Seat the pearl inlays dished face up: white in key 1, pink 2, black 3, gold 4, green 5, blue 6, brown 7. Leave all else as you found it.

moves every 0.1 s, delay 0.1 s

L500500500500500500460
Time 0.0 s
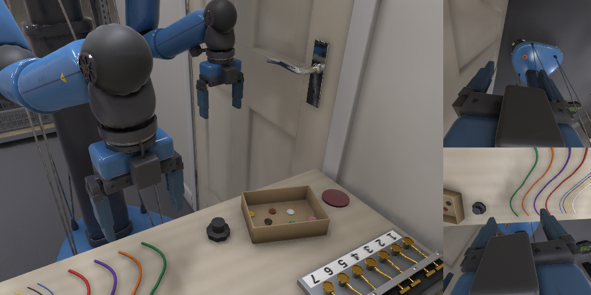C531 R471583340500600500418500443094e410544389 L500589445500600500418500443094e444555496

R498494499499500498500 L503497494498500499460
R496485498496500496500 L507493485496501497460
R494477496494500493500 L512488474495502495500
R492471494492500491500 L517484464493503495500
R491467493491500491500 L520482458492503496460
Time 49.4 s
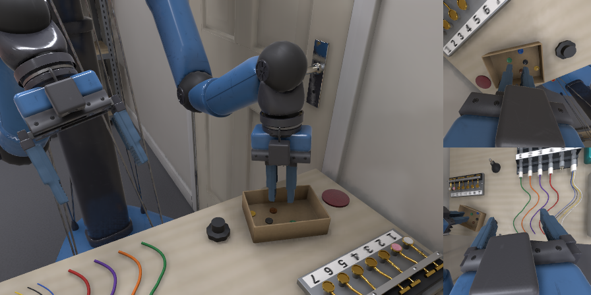C531 R463562335545579459421513440094e401579392 L525595365507599488405510529021e487571435

L493504503
L498501501
hold
hold
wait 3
L500508500504500502500
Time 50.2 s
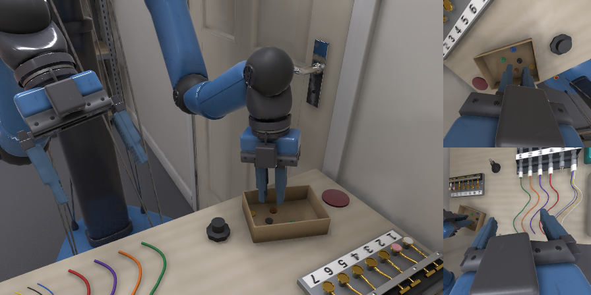C531 R463562335545579459421513440094e401579392 L523597367508599488407512534021e484573437

L500518501507500504500
L499523501508500505500
L500524500508500505500
L500518500505500503500
L500511500
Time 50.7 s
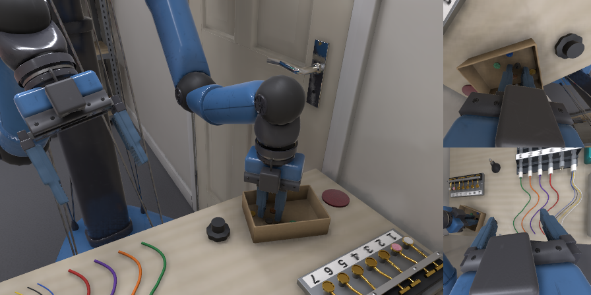C531 R463562334545579459421513440094e401579392 L522608367501600502406500534021e486571434

hold
hold
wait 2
L500501500500500500490
hold
hold
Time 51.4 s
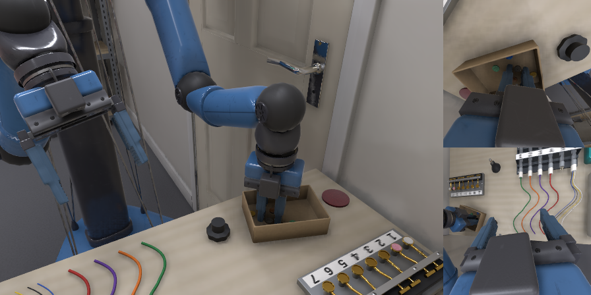C531 R463562335545579459421513440094e401579392 L522609367501600501406500534021e486571434

hold
hold
hold
L500500500500500500497
L500500500500500500497
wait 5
L500490500498500499500
L500479500496500498500
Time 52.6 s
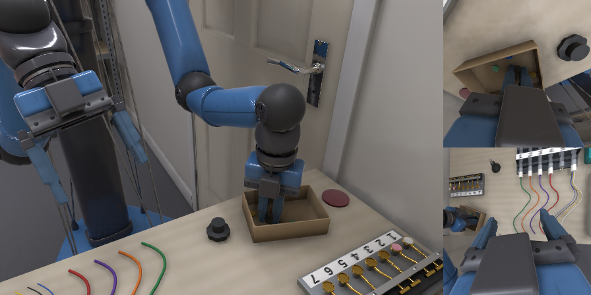C531 R463562335545579459421513440094e401579392 L522609367500600501406500534014e486571434

L500473501493500496500
L501472500490499494500
L509478495494495497500
L518487489499490502500
L520495488502489504500
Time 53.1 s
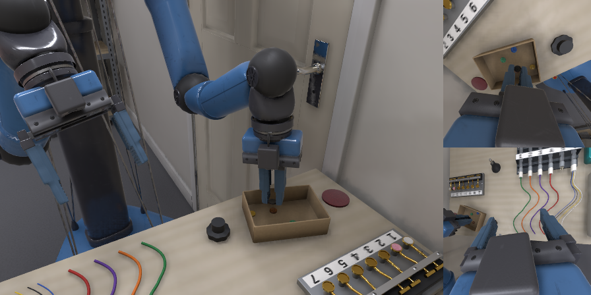C531 R462562335545579459421513440094e401579392 L524597366507599489405510531014e485572436

L517499490503490504500
L515500491503491503500
L515500490503491503500
L521501487500488502500
L527501484497484500500
